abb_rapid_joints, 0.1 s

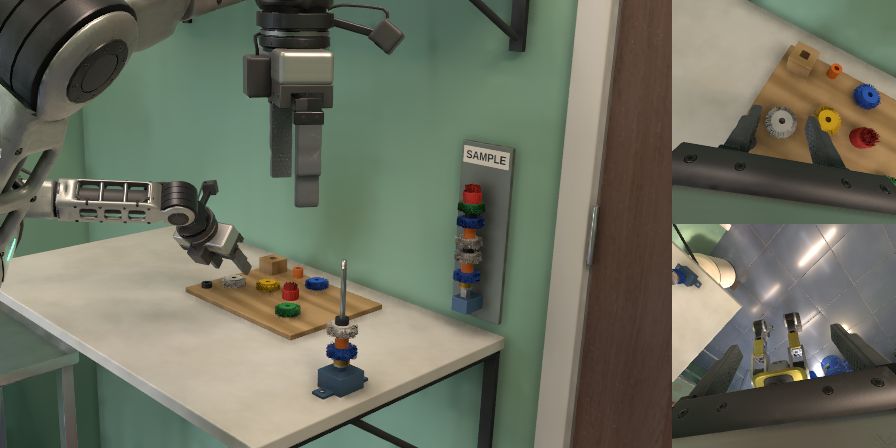R joints 152 25 -120 85 -37 99 -131, 382 -129 1226, 0 0 -100, 0 -100 0, 110. L joints -31 75 26 101 37 -62 -118, 419 616 895, 48 52 -71, 73 -68 0, 55. Torso joints 377. Base. Camera 225 -895 1402, 24 93 -27, 97 -25 3
T_ROB_R: MoveAbsJ [152.4,24.9,-120.4,84.7,-36.5,99.3,-131.4], vmax, fine, tool0;
T_ROB_R: g_MoveTo 110.0;
T_ROB_L: MoveAbsJ [-30.6,75.1,25.6,101.2,37.4,-61.6,-117.5], vmax, fine, tool0;
T_ROB_L: g_MoveTo 54.9;
Set_torso [377.4];
Set_base [0.0,0.0,0.0];

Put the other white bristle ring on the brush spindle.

T_ROB_L: MoveAbsJ [-28.8,77.2,19.9,98.5,36.9,-57.8,-114.6], vmax, fine, tool0;
Set_base [0.1,0.0,0.0];
